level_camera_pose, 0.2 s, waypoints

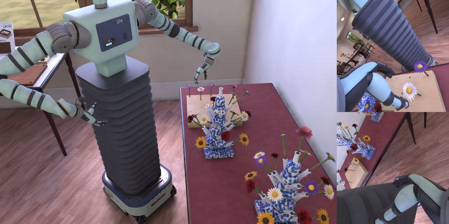R -381 780 1055, 41 22 88, 38 84 -39, 81, tips 13 -10 103, 18 89 104, 3 90 105. L 155 881 1488, 1 100 0, 79 0 61, 65, tips 13 0 104, 20 -78 105, 6 -78 105. Base. Camera 1781, -4 60 80, 100 6 0
R405695514541522588538584461081t500500500i500500500m500500500 L539720622501600500579500561065t500500500i500500500m500500500 B500500500

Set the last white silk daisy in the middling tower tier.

L539725622500600500579500561056t500494500i500505500m500505500
